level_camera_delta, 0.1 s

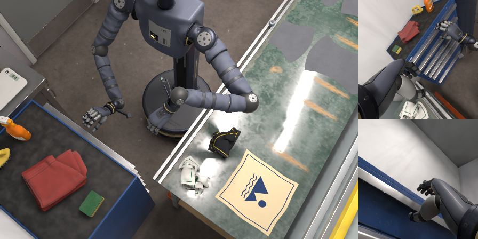R -462 1457 561, -57 9 -81, -5 -100 -7, 69, tips 15 5 124, 21 89 125, 4 89 125, -13 89 122, -27 91 108. L -115 1329 532, 0 100 0, 87 0 50, 46, tips 14 -17 125, 21 -77 125, 4 -77 125, -12 -78 121, -27 -80 109. Base. Camera 1581, -1 92 38, 100 2 0

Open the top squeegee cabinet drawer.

R497501496500500500498t500502500i500498500m500500500r500499500l500499501 L500500500t500500500i500501500m500501500r500500500l500501500 B500500500
